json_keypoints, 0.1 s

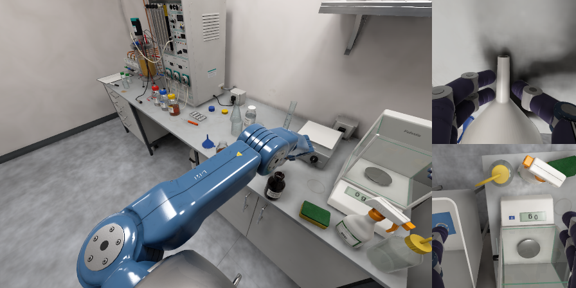R 662 -225 337, 1 0 -100, 0 100 0, 126, tips 0 -75 146, 12 74 147, -12 74 147. L 691 264 27, 3 55 -84, -76 -54 -38, 18, tips 0 18 145, 12 -17 146, -12 -18 146. Camera 138 58 645, 53 52 -67, 69 -72 -1
{"right": {"points": [660.9, -225.1, 456.8, 662.5, -298.1, 336.7, 662.4, -152.0, 336.8], "thumb": [0.0, -74.9, 145.6], "index": [11.5, 73.6, 146.7], "middle": [-11.5, 73.6, 146.7]}, "left": {"points": [687.8, 197.8, 127.6, 676.5, 253.4, 20.2, 705.4, 273.8, 34.5], "thumb": [0.0, 17.6, 145.4], "index": [11.5, -17.4, 146.3], "middle": [-11.5, -18.0, 146.5]}}

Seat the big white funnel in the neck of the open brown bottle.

{"right": {"points": [660.7, -225.1, 456.4, 662.2, -298.0, 336.3, 662.1, -151.9, 336.4]}, "left": {"points": [688.2, 196.1, 131.3, 673.0, 248.9, 22.0, 709.8, 274.9, 40.2], "thumb": [0.0, 26.6, 145.4], "index": [11.5, -25.4, 146.3], "middle": [-11.5, -25.0, 146.5]}}
